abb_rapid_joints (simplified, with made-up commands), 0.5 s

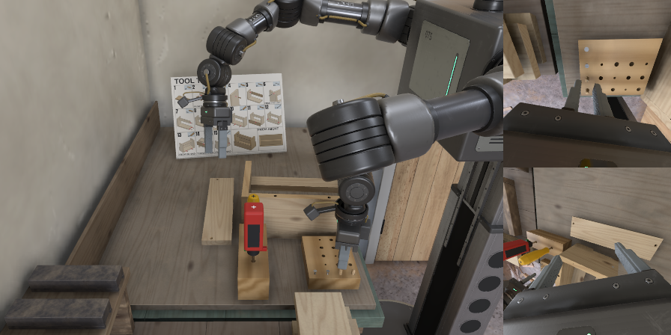R joints 100 15 -121 71 -46 27 -47, 640 -98 229, 2 35 -94, 38 -87 -32, 98. L joints 89 23 -127 130 -60 -24 -5, 342 196 101, 0 0 -100, -28 -96 0, 22. Torso joints 839. Base. Camera 585 860 741, -4 -86 -51, -100 4 1
T_ROB_R: MoveAbsJ [100.0,14.6,-120.8,71.2,-45.9,27.0,-46.9], v10, fine, tool0;
T_ROB_R: g_MoveTo 98.2;
T_ROB_L: MoveAbsJ [89.1,22.6,-127.2,129.7,-60.1,-23.5,-5.2], v10, fine, tool0;
T_ROB_L: g_MoveTo 22.3;
Set_torso [839.0];
Set_base [0.0,0.0,0.0];

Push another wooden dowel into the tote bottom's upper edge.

T_ROB_R: MoveAbsJ [95.1,5.0,-128.8,62.2,-49.1,25.3,-86.8], v150, fine, tool0;
T_ROB_L: MoveAbsJ [88.9,22.5,-127.2,129.5,-60.0,-23.6,-5.3], v10, fine, tool0;
Set_torso [840.3];
